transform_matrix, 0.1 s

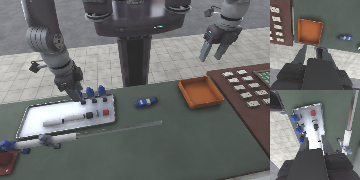R 387 -303 985, 0 0 -100, 100 1 0, 45. L 350 234 1054, 1 0 -100, 0 -100 0, 56. Base. Camera 733 -126 1390, -62 9 -78, 16 99 -2
right matrix: -0.014 1.000 0.005 0.387 1.000 0.014 0.001 -0.303 0.001 0.005 -1.000 0.985; gripper: 0.045
left matrix: 1.000 -0.001 0.007 0.350 -0.001 -1.000 0.001 0.234 0.007 -0.001 -1.000 1.054; gripper: 0.056
base: 0.000 0.000 0.000

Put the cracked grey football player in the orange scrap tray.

right matrix: -0.012 1.000 0.008 0.429 1.000 0.012 -0.006 -0.343 -0.006 0.008 -1.000 0.991
